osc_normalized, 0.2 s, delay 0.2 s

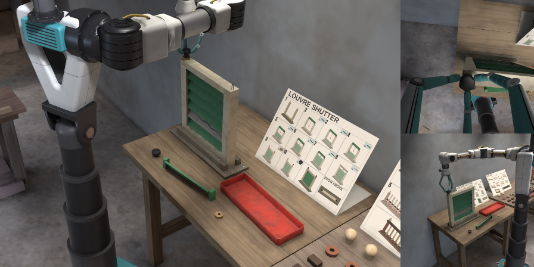R 627 -7 387, 0 0 -100, -74 -67 0, 33, tips 0 -23 199, 19 11 199, -20 12 199. Base. Camera -870 -965 1206, 71 42 -56, 52 -86 0

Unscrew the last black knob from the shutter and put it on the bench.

[0.000, 0.000, 0.000, 0.001, 0.000, -0.666, 0.54, 0.000, 0.000, 0.000, 0.009, 0.005, 0.000, 0.000, 0.000, 0.000, 0.000, 0.000, 0.000]
